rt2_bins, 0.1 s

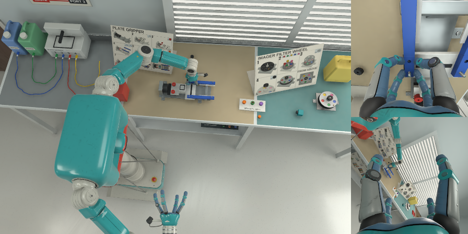R 419 -233 532, -10 99 -7, 92 12 37, 126, tips 0 -73 123, 72 0 123, 0 72 123, -72 0 123. L 447 542 65, 1 1 -100, 70 -71 0, 26, tips 0 20 122, 21 0 122, 0 -20 122, -20 0 123. Base. Camera 528 -316 1814, -9 32 -94, 99 10 -6

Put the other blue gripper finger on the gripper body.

0 128 128 128 128 128 128 0 128 128 128 128 128 128 128 128 128 128 128 128 128 128 128 128 128 128 194 128 129 128 129 128 128 128 127 128 127 128 128 128 128 128
